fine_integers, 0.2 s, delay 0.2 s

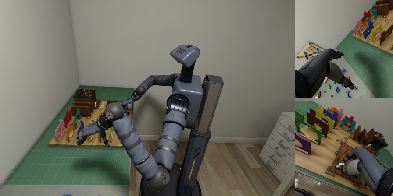R 442 -34 85, -1 15 -99, 97 24 2, 0, tips 15 39 125, 17 56 126, 6 45 62, -10 43 56, -22 42 51. L 407 456 245, 0 0 -100, -100 0 0, 96, tips 15 12 123, 21 -106 124, 4 -106 125, -13 -107 122, -28 -104 102. Base. Camera 85 956 784, 17 -87 -46, -97 -23 7
44188,-3355,8482,-18653,-23932,-1670,0,1474,3881,12455,1734,5609,12595,638,4491,6237,-1010,4318,5571,-2188,4175,5110,40704,45560,24524,22211,-22209,-3,9600,1503,1197,12309,2111,-10565,12424,396,-10618,12530,-1256,-10691,12154,-2815,-10438,10221,0,0,0

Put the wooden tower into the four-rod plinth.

44151,-3199,7870,-18632,-23932,-1699,0,1816,5380,11952,1834,4109,11995,638,4490,6224,-1042,4264,5583,-2133,4131,5152,40687,45501,24555,22212,-22212,0,9600,1503,1197,12309,2111,-10565,12424,396,-10618,12530,-1256,-10691,12154,-2815,-10438,10221,1,0,-4
